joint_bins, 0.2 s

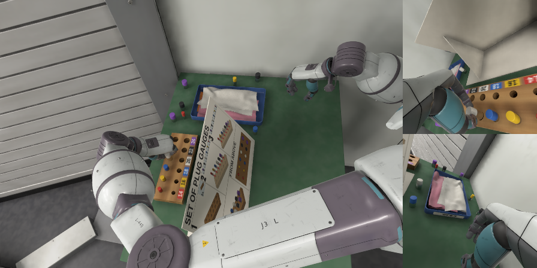R joints 8 22 -27 138 1 -92 30, 442 -101 88, 0 -1 -100, 100 9 0, 36, tips 21 29 154, 30 86 154, 6 86 154. L joints 74 63 -85 75 129 -68 -119, 641 426 68, 22 -15 -96, 34 94 -7, 4, tips 22 -41 153, 25 -75 155, 9 -56 79. Torso joints 554. Base. Camera 122 564 945, 47 -27 -84, -68 -72 -14

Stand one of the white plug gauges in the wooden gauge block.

128 128 128 128 128 128 128 78 128 128 128 128 128 128 128 128 128 128 128 128 128 128 128 128 0 128 128 128 128 128 128 128 128 128 128 128 128 128
